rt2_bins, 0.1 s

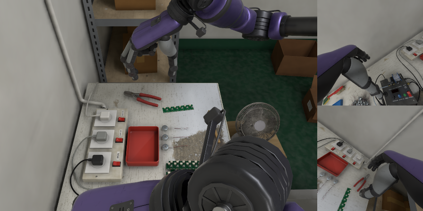R 862 -418 197, -2 0 -100, 100 0 -2, 114, tips 26 7 218, 41 146 220, 11 147 219, -17 70 116, -37 69 104. L 910 204 321, 0 0 -100, -100 0 0, 168, tips 26 19 216, 37 -182 218, 7 -183 219, -22 -184 213, -49 -181 180. Camera 842 340 867, -1 -66 -75, -100 1 0

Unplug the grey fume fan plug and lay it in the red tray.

0 138 138 126 128 128 128 112 128 131 128 128 126 128 128 125 128 128 128 128 128 128 128 128 128 128 128 128 128 0 128 128 128 128 128 128 128 128 128 128 128 128 128 128 128
